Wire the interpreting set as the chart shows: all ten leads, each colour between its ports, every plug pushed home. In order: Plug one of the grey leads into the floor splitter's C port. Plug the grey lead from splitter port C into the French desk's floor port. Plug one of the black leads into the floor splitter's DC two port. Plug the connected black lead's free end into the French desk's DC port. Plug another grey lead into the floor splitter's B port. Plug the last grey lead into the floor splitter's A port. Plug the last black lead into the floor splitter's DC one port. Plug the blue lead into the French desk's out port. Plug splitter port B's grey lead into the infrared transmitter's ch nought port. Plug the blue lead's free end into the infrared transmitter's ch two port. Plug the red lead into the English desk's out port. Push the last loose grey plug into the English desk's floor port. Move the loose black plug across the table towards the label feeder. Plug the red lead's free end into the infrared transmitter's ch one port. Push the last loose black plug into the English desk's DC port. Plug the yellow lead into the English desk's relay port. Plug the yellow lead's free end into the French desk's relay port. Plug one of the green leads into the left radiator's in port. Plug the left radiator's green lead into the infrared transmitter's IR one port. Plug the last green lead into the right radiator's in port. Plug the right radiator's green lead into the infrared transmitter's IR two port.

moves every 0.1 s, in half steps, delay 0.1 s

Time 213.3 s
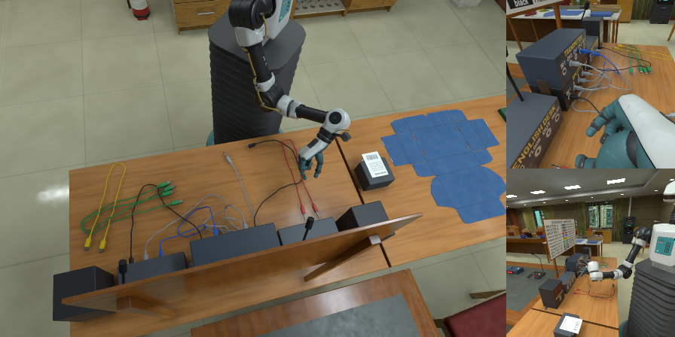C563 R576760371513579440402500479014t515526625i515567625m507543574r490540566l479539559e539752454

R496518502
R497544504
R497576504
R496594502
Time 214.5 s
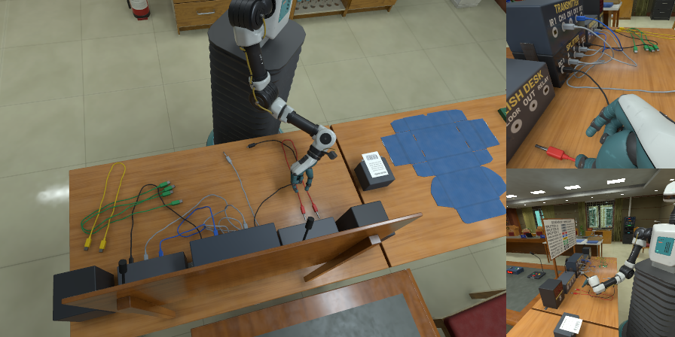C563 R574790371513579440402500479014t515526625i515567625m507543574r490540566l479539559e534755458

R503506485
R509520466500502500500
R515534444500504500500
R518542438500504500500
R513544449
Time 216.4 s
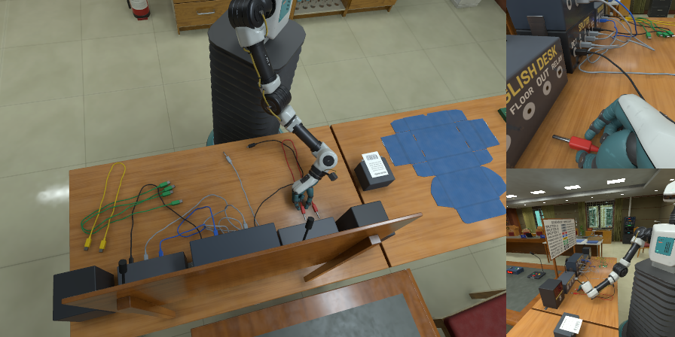C563 R578805357511579439402500482005t516532625i515561626m507543574r490540566l479539559e545747447

Rt499503499i501498499
Rt499507498i501493498m500500499r500500499
Rt500512496i502489496m500500497r500500497l500500498
Rt500515495i502487495
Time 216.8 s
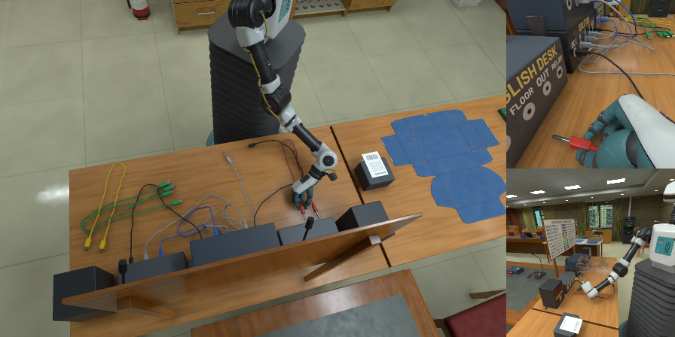C563 R578805357512579439402500482003t516533625i516559626m507543574r490540566l479539559e545747447

Rm500500497r500500497l501500497
Ri502487495m500500497r500500497
Rm500500497l501501498
Rm500500497r500500497l500500498
hold
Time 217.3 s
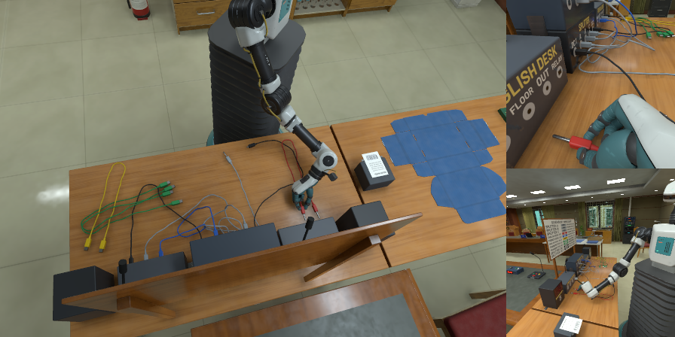C563 R578805357511579440402500482001t517535625i516558625m507544568r490540560l479540555e545747447

R499494503t500517494i502484494m500500497r500501497l500500498
R499478503t501523491i503478491m500500497l500501498
R499458503t501520493i503480493m500500497r500501498l500501498
R499438503t501513496i500486495m500500497r500501498l500501498
R494432506t504510497i495489496m500501498
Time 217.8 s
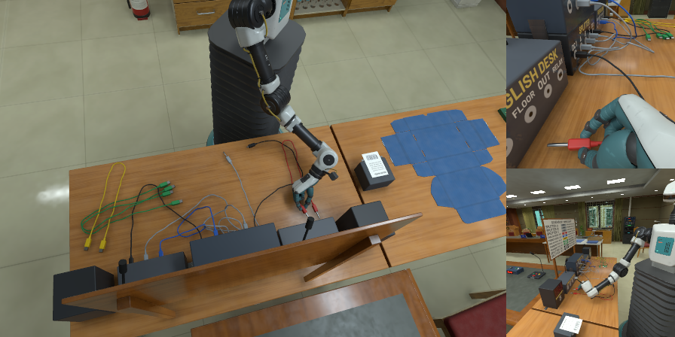C563 R578801357511579440402500481000t513536624i520558626m507544565r490541558l479540552e543748447

R473434513500496500500t505511497i500489496r499501499l500501499
R447446524498494501500t504513496i501488496r499501499
R421464534498492501500i502488496r499502499
R412478535498492501500t502515495i503486495
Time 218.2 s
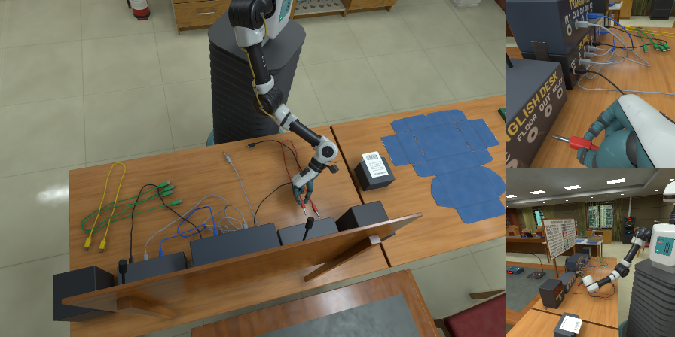C563 R572790360513579440402500479002t517535625i516558626m507545563r490542556l478542551e531753451

R431498508500494500500t502517494i503484494
R465512474500496500500t502520493i503481493
R496522447t501512496i501488496
R511524441t501511497i501489496
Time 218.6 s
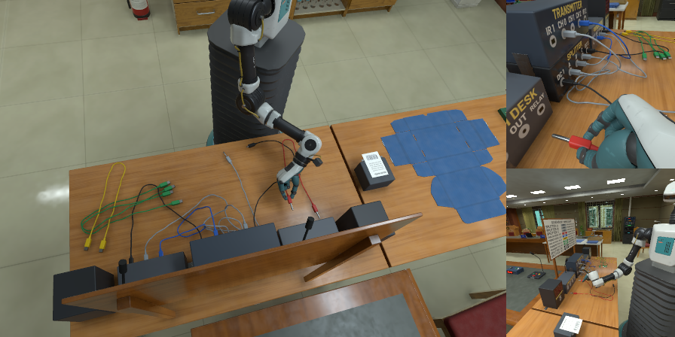C563 R560791360516579440403500475001t517535625i516558626m507545563r490543556l478542551e522755450

R513520449t501513496i502486495
R511514462t501516495i502484494
R506506481t502518493i503482493
R502500495t502516494i503485494
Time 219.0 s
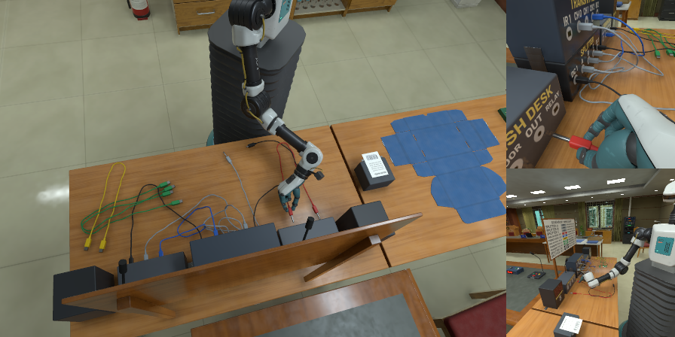C563 R563795350515579440403500475002t517535625i516558626m507545563r490543556l478542551e527752444

Rt501511496i502489496
hold
Rt500511497
R503496496500498500500
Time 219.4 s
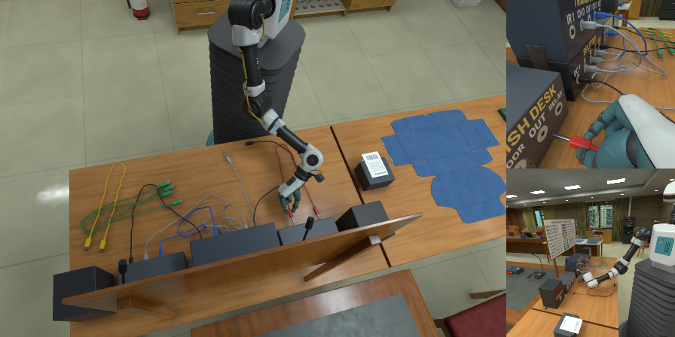C563 R563795350515579440403500475002t517535624i516558626m507545563r490543556l478542551e527752444

R504494486500496500500
R507494480502496499500
R506494481
R504496486500498500500
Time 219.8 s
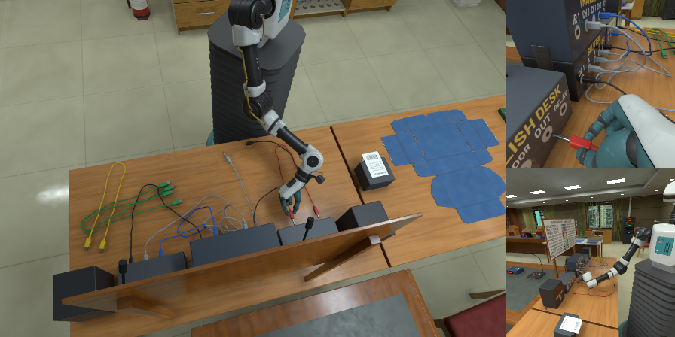C563 R564795347517579441404501473002t517534625i516558626m507545563r490543556l478542551e529750442

R502496487
R502496492
hold
hold
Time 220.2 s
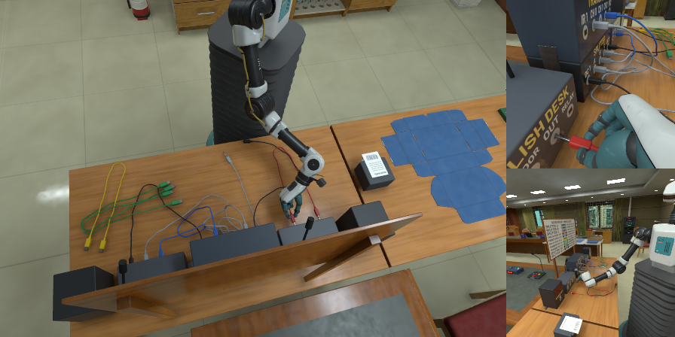C563 R564795345517579441404500473002t517534625i516558626m507545563r490543556l478542551e530749441

hold
R503496496t501516494i502484494
R506494490t502519493i503482493
R510492485
R510492485i503481493
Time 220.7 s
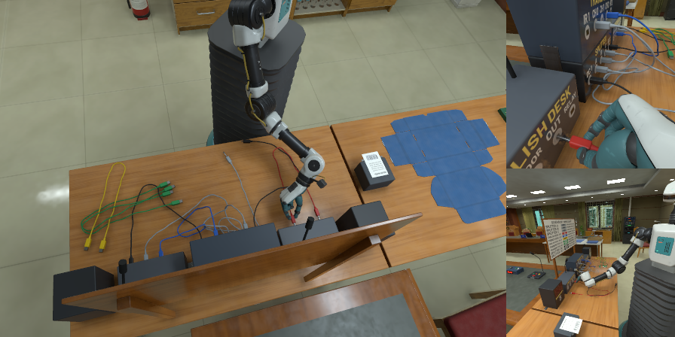C563 R565795343517579441404500473001t517535624i516558626m507545563r490543556l478542551e531748440

R511492483t502522492i504478491
R512492480t503525490i505474488
R513494477t504528487i506470485
R513492477t505531485i507466482
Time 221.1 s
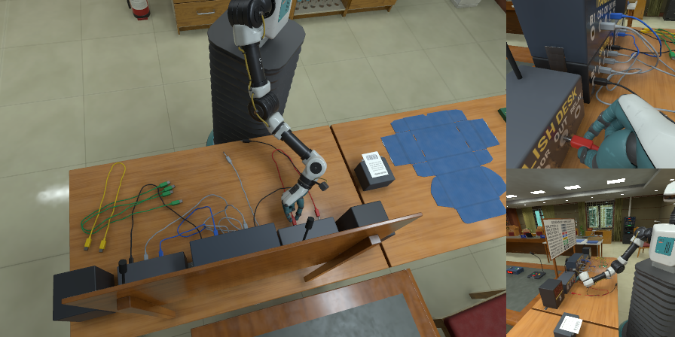C563 R566795341516580442404500473001t515536624i516559626m507545563r490543556l478542551e534746438

R513492474t506534483i508463479
R512492473t508535482i509462478
Rt506536481i508462478
hold
